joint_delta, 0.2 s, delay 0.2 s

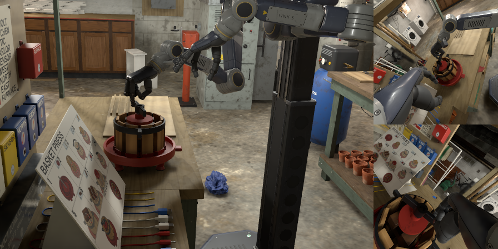R joints -64 34 42 90 -22 -64 1, 544 72 200, 21 13 -97, 94 26 24, 0, tips 21 44 80, 17 52 126, 6 43 75, -10 40 66, -22 38 60. L joints 97 97 -79 114 119 -65 -31, 369 304 350, -1 0 -100, -70 72 1, 66, tips 15 -31 124, 21 -81 125, 4 -145 110, -15 -129 111, -32 -113 97. Torso joints 730. Base. Camera 752 1437 621, -26 -90 -34, -96 27 4

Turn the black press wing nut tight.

R414464479538443477602500t500500500i501491497m500500500r500500500l500500500 L499499499497499500498499t500500500i500500500m500500500l500500500
